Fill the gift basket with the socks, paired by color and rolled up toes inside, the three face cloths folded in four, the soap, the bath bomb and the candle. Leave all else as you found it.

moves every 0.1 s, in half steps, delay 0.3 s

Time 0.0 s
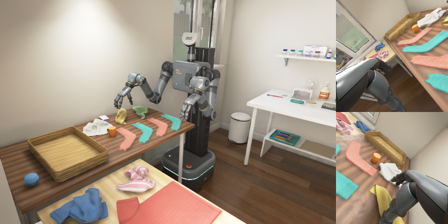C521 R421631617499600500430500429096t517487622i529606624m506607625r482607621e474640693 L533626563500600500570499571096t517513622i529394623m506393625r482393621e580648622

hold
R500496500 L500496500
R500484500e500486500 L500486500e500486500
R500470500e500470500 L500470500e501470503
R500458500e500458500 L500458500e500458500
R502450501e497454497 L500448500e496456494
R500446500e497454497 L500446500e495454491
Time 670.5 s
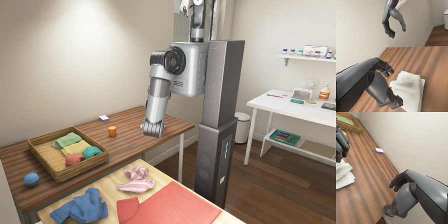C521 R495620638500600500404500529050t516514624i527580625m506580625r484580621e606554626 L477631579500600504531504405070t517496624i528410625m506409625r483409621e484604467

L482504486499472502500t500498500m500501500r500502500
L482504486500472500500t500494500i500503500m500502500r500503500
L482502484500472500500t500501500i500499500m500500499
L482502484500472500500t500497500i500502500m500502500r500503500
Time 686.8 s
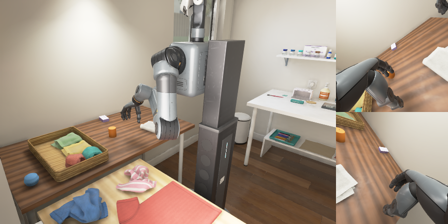C521 R478626634508600498404508528049t517514624i527580625m506580625r485579621e588565631 L449627542501600500580500441074t516498624i528408625m506408624r483408621e499595445

L504500506t500501500i500499500m500499500r500499500
L522504530
L541510555t500502500i500498500m500498500r500498500
L548512568499498502500
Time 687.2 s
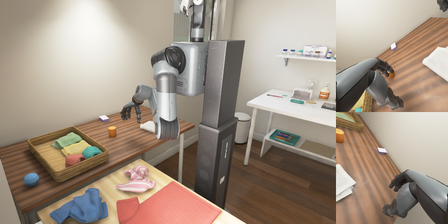C521 R479626635506600499404506528050t517514624i527580625m506580625r484580621e589565630 L449627543501600500580500441074t516498624i528408625m506408624r483408621e499595445

L549512571t501502500i500498500m500498500r500498500e502528561
L550512569500498500500e502524561
L549512567t500502500m500498500r500498500e506520561
L543516560501498498500t500501500i500499500e495514552
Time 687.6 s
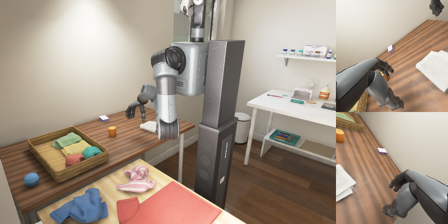C521 R479626634506600499404507528050t517514624i527580625m506580625r484580621e589565630 L457629554499600500581500441078t516500624i528406625m506406624r483406621e500601457

L533522552t500501500i500499500e473512541
L527524547500498500500m500499500e465510535
L527524547t500501500i500498500m500498500r500499500e457506537
L527522547m500499500e450504540
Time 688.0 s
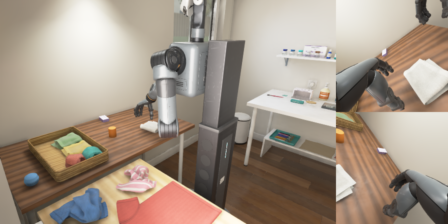C521 R479625634506600499404506528050t517514624i527580625m506580625r484580621e589565630 L467632568500600500582500442081t517502624i528405625m506404624r483404621e498605468

L527524547501498498500t500502500m500498500r500498500e444502543
L527524547m500499500e447500548
L525524544e467498545
L517528528e490500526
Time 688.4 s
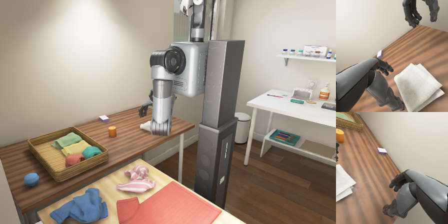C521 R479625634506600499404506528050t517514624i527580625m506580625r484580621e589565630 L472637577499600499582500443084t517503624i528403625m506403624r483403621e491606475

L507532509e498500506
L500534500502500501500
L498532499
L498530499
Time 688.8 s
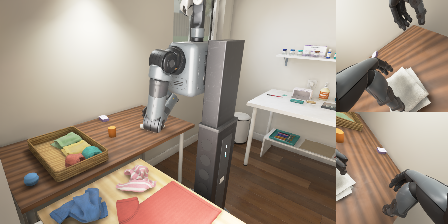C521 R479626635506600498404507528050t517514624i527580625m506580625r484580621e589565630 L477642586500600499583500444086t517505624i528402625m506402625r483402621e484606484

L500524500
L501522498
L501520498
L498514499
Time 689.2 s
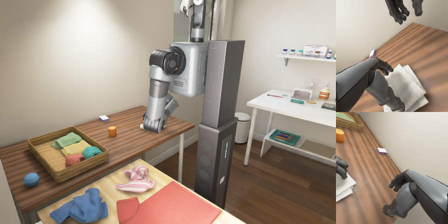C521 R479625634506600498404507528050t517514624i527580625m506580625r484580621e589565630 L477650586500600500583500444086t517505624i528402625m506402625r483402621e484606483

hold
L500500500
hold
hold
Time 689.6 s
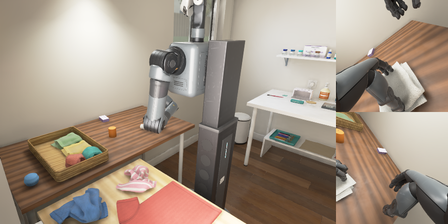C521 R479625634506600498404507528050t517514624i527580625m506580625r484580621e589565630 L477654586500600500583500444086t517505624i528402625m506402625r483402621e484606483

L500502500
L500506500
L500506500
L500506500
L500506500
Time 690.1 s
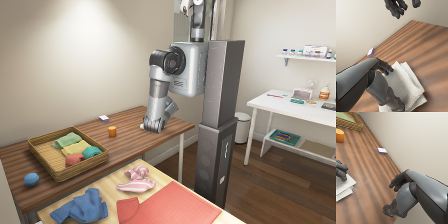C521 R479625634506600498404507528050t517514624i527580625m506580625r484580621e589565630 L477654586500600500583500444086t517505624i528402625m506402624r483402621e484606483

L500506500
L500506500
hold
hold
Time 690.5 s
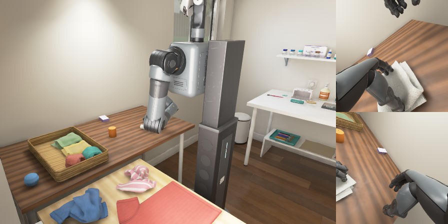C521 R479625634506600498404507528050t517514624i527580625m506580625r484580621e589565630 L477655586500600500583500444086t517505624i528402625m506402624r483402621e484606483

L500504500i500500499
Lt500499499
hold
hold
hold
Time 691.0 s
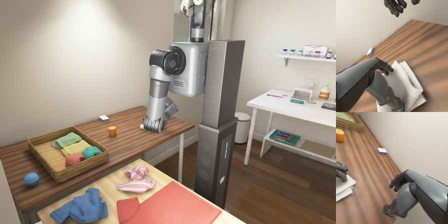C521 R479625634506600499404506528050t517514624i527580625m506580625r484580621e589565630 L477656586499600500583501444086t517505624i528403625m506402624r483402621e484606483

Lt500499501i500500501r500500499
hold
hold
hold
hold
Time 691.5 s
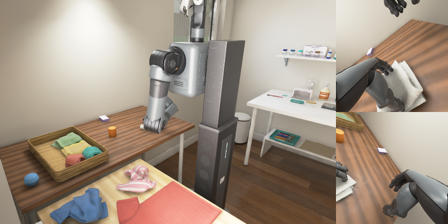C521 R479625634506600498404506528050t517514624i527580625m506580625r484580621e589565630 L477656586499600500583501444086t517505623i528402625m506402624r483402621e484606483

Lr500500501
L501504498t501500500
L501506498499498497500
Lm500500501
L503506499t500497500i500503500m500503500r500503500
L503506497t500495501i500502500m500502500r501506500
L506506496t500490501i500505501m500504500
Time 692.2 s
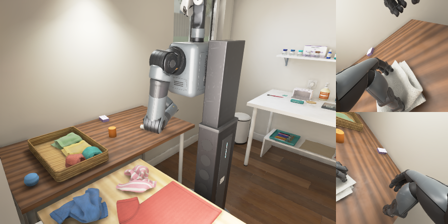C521 R479625634506600499404506528050t517514624i527580625m506580625r484580621e589565630 L477656586500600500583500445086t517504624i528402625m506402624r483402621e484606483

L507506494t500485501i499507501m500505500r500505500
L507506494
L507506494t501490500i500507500m500505500r500503500
L507506494t501493499i500507500m500505500r500504500
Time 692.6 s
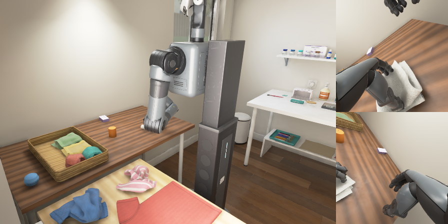C521 R479625634506600499404507528050t517514624i527580625m506580625r484580621e589565630 L478656586500600500583500445078t517499624i528404625m506404624r483406621e485606482

L507506494t501493499i500507500m500506500r500505500
L507506494t500493499i499508500m500507500r501507500
L507506494t500492499i499509499m500508500r501508500
L507506494t500492499i499509499m500508500r501508500
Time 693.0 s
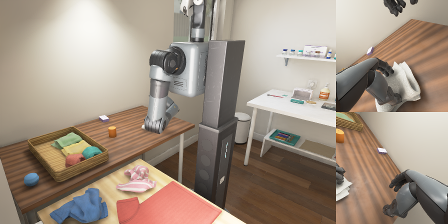C521 R479625634506600498404506528050t517514624i527580625m506580625r484580621e589565630 L479656585500600500583500445061t517487624i527411625m506409624r484410621e485606482

L507506494t500492499i499508499m500508500r501508500
L507506494t501492499i499508500m500507500r501508500
L507506494t501493499i499508500m500507500r501507500
L507506494t500493499i499507500m500506500r501507500
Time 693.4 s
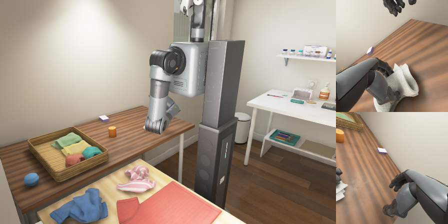C521 R479625634506600498404506528050t517514624i527580625m506580625r484580621e589565630 L480656584500600500583500445044t517479623i527419624m506417624r484418621e486606481

L507508494t500493499i499507499m500506500r501506500
L507506494t500493499i499507499m500506500r501506500
L505506493t501493499m500505500
L505508493i500506499m500505499r500504500
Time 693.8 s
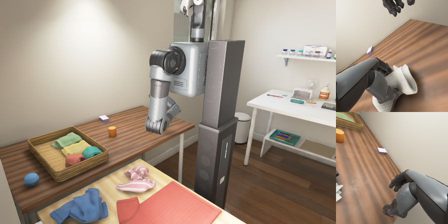C521 R479625634506600498404506528050t517514624i527580625m506580625r484580621e589565630 L482656583500600500583500445031t517473622i526426625m506425624r485426621e486606480

Lt501493498i500506499m500505499r500504500
L504506495i499507499r500504500
L506506496m500504500
L506508496t500493499
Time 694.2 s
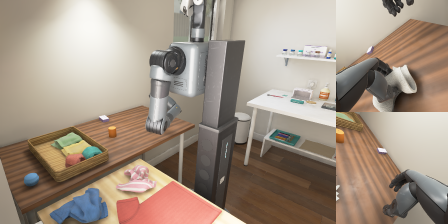C521 R479625634506600498404506528050t517514624i527580625m506580625r484580621e589565630 L482656583500600500583500445025t517470622i526429624m506428624r485430621e487606480

Lm500504500r500502499
L504506495
Lt501492498i499507499m500505499r500503500
hold
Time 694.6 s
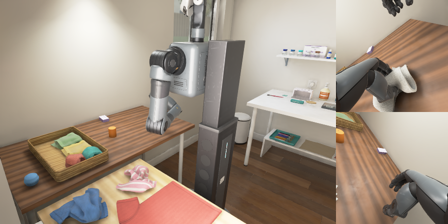C521 R479625634506600499404507528050t517514624i527580625m506580625r484580621e589565630 L483656582500600500583500445023t517470622i526430624m506430624r486433621e487606480

Lr500503500
Lt500491498i499507499
hold
hold
Li499508498m500505499r500502500
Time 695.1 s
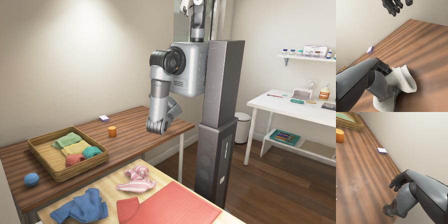C521 R479625634506600498404506528050t517514624i527580625m506580625r484580621e589565630 L483656582500600500583500445021t517469623i525432625m506432624r486435622e487606479

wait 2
Lr500502499
L501494498
L501480498498502499500
L501472498r500502500
L501468498t501490497m500504499
L500466500
L496466499500502500500m500504499
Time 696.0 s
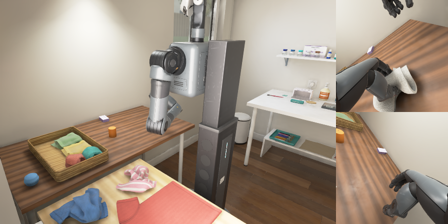C521 R479626634506600498404507528050t517514624i527580625m506580625r484580621e589565630 L483654582500600500583500444020t517469623i525433624m506432624r486436621e487606479

L487460490
L475452482
L470448477e482496484
L470448477500502500500
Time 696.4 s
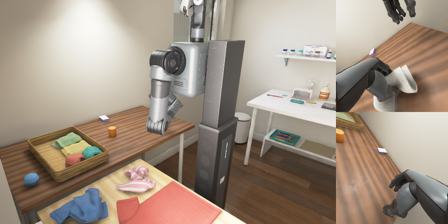C521 R479625634506600498404507528050t517514624i527580625m506580625r484580621e589565630 L483647582500600500583500444020t517469623i525433624m506433624r486437621e487606479

L470448477
L469452475498502499500
L454466465498502499500
L437480453500504500500
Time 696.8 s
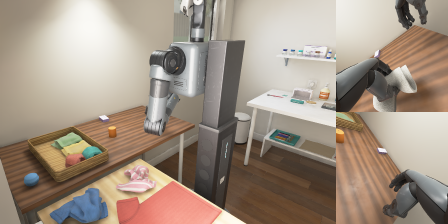C521 R479625634506600498404507528050t517514624i527580625m506580625r484580621e589565630 L477636577500600500582500443020t517469623i525433624m506433624r486437621e484605475

L428488448500504500500
L429490446499504502500e470476441
L431490447499504502500e470472441
L429488446e474470440
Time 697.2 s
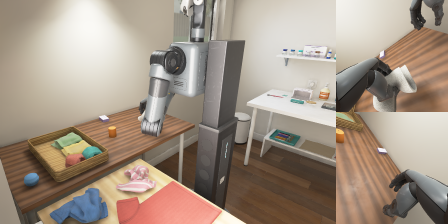C521 R479626635506600498404506528050t517514624i527580625m506580625r484580621e589565630 L467629570501600499581499441020t517469623i525433624m506433624r486437621e481604468

L428488448500502500500
L428488448500504500500
L431490447499504502500
L431490447499504502500
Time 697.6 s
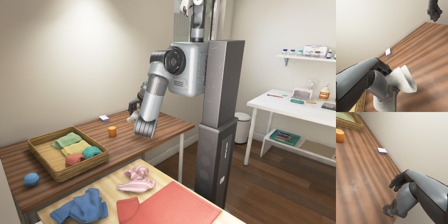C521 R479626634506600498404506528050t517514624i527580625m506580625r484580621e589565630 L450626557501600499579499439020t518469623i525433624m506433624r486437621e474596452

L430492444500504500500
L428496442500504500500e491454447
L429498440e491452451
L429498440499504502500
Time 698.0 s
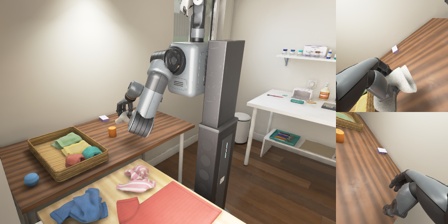C521 R479625634506600498404507528050t517514624i527580625m506580625r484580621e589565630 L436624547500600499578499437020t518469623i525433624m506433624r486437621e472590444

L431498441
L431498441500504500500
L428498442500504500500
L428498442499504502500
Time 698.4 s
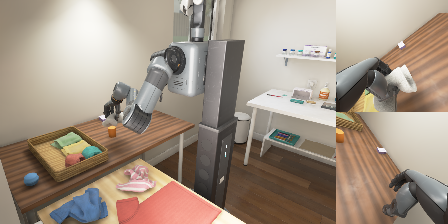C521 R479625634506600498404506528050t517514624i527580625m506580625r484580621e589565630 L421624534500600499576499435019t518469623i525433624m506433624r486437621e470580434

L429498440
L431500441500502500500
L437504447500502500500
L444510450
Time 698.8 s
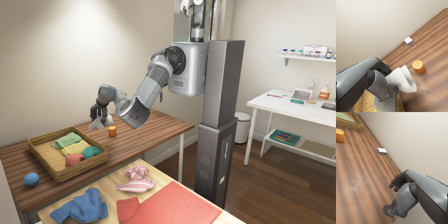C521 R479626634506600498404507528050t517514624i527580625m506580625r484580621e589565630 L404624519500600499574499432019t518469623i525433624m506433624r486437621e469570426

L448512452499502502500
L446512451
L446512453500502500500
L446510453
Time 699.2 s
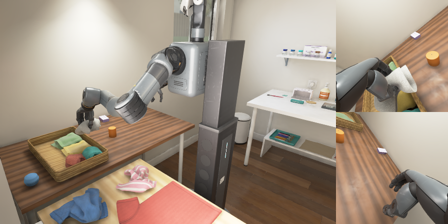C521 R479625634506600498404507528050t517514624i527580625m506580625r484580621e589565630 L392625509500600499573499432019t518469623i525433624m506433624r486437621e467565425

L447510453
L449514454
L459522462
L472532472
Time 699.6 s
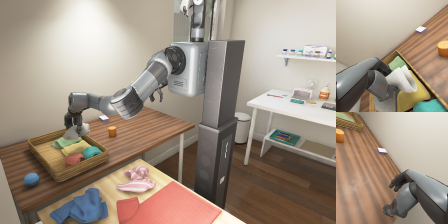C521 R479625634506600498404506528050t517514624i527580625m506580625r484580621e589565630 L380627499500600499572499431019t518469623i525433624m506433624r486437621e463561424

L477534476
L479536477
L476534478
L478534479
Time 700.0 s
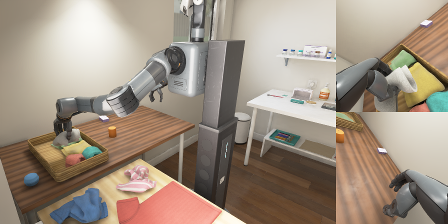C521 R479625634506600499404507528050t517514624i527580625m506580625r484580621e589565630 L371632490500600499572499431019t518469623i525433624m506433624r486437621e460561426

L486520486
hold
hold
L502498501500502500500
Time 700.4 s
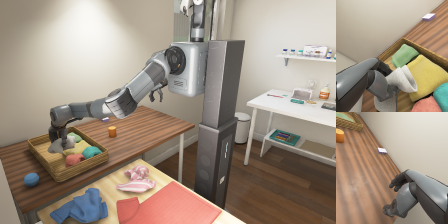C521 R479625634506600499404507528050t517514624i527580625m506580625r484580621e589565630 L366641485500600499572499431019t518469623i525433624m506433624r486437621e457564429

hold
hold
hold
hold
